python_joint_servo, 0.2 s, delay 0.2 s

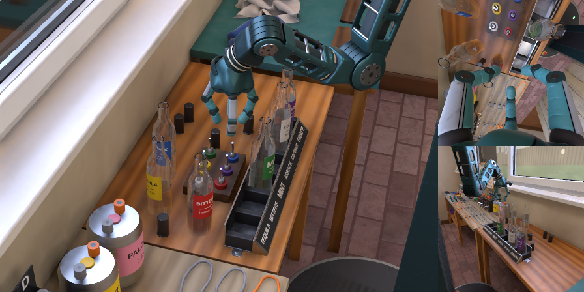R joints -52 7 117 -30 -96 -139, 343 248 268, 0 0 -100, -100 0 0, 44, tips 0 -30 152, 26 15 152, -26 15 152. Torso joints 802. Base. Camera -208 1405 1174, 36 -71 -60, -88 -46 3
arm.servo_j([-0.907, 0.125, 2.040, -0.530, -1.673, -2.429])
arm.gripper.move(0.044)
arm.move_thumb(0.000, -0.030, 0.152)
arm.move_index(0.026, 0.015, 0.152)
arm.move_middle(-0.026, 0.015, 0.152)
torso.move(0.802)
base.move(0.000, 0.000, 0.000)

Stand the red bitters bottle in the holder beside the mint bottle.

arm.servo_j([-0.984, 0.318, 1.655, -0.612, -1.602, -2.176])
arm.move_middle(-0.027, 0.015, 0.152)
